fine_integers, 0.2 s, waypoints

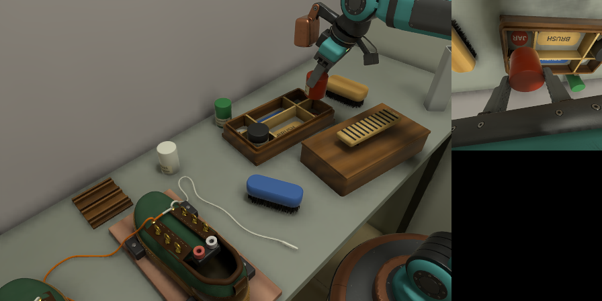R 501 -52 146, 37 2 -93, -6 100 0, 53. Camera 129 693 629, 51 -54 -67, -75 -66 -4
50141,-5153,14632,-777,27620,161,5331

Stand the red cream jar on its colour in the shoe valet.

50082,-5808,13725,-655,27634,139,4742
